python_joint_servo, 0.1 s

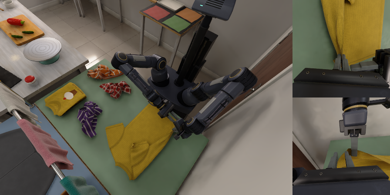R joints 11 60 56 119 -32 -3 -41, 343 188 895, 0 94 -34, 100 0 0, 22. L joints 3 12 -3 111 -2 57 -20, 392 218 874, -1 -31 -95, -26 -92 30, 2. Torso joints 397. Base. Camera 770 219 1747, -43 -29 -86, -65 75 7
right.servo_j([0.193, 1.047, 0.973, 2.069, -0.560, -0.045, -0.708])
right.gripper.move(0.022)
left.servo_j([0.052, 0.213, -0.050, 1.938, -0.033, 0.993, -0.346])
left.gripper.move(0.002)
torso.move(0.397)
base.move(0.000, 0.000, 0.000)

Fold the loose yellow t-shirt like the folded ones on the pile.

right.servo_j([0.313, 0.942, 1.039, 2.134, -0.534, 0.033, -0.677])
right.gripper.move(0.025)
left.servo_j([0.052, 0.212, -0.050, 1.938, -0.033, 0.992, -0.345])
left.gripper.move(0.000)
